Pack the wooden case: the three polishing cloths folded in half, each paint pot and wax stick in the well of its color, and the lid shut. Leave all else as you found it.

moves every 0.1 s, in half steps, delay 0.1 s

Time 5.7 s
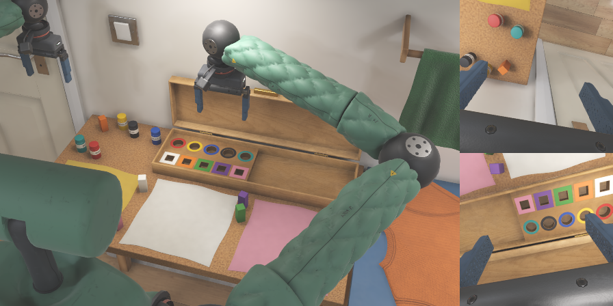C541 R494705522500600500404500528110e589674442 L371704563500600500404500528110e281666475

hold
hold
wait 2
R501504489500508500497 L514504485500508500497
R501514481500518500492 L527512471500518500492
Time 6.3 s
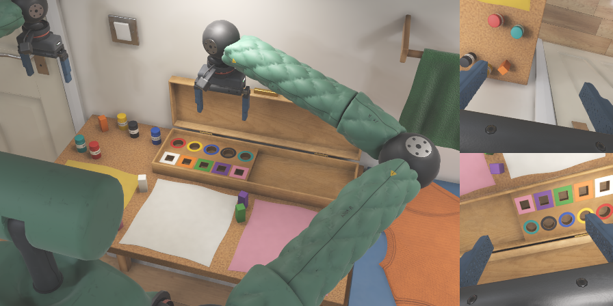C541 R494705522500600500404500528110e589674442 L371704563500600500404500528110e281666475

R500522473500526500500 L544522458500526500500
R499528469500532500494 L552528451500532500494
R498530465500536500500 L557532446500536500500e515504516
R499532467500536500495 L557532446500536500495
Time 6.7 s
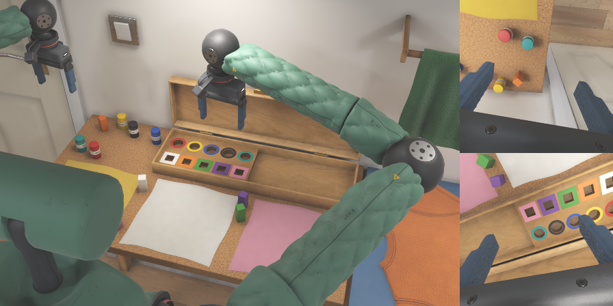C541 R494711517500600500412501547096e592676440 L381710554500600500412500547096e281668477

R500530465500536500500 L557530444500536500500
R500532465500536500495 L557532444500536500495
R498532465501536502500 L557530446500536500500
R499532467501536502495 L557532446499536498495e526502524
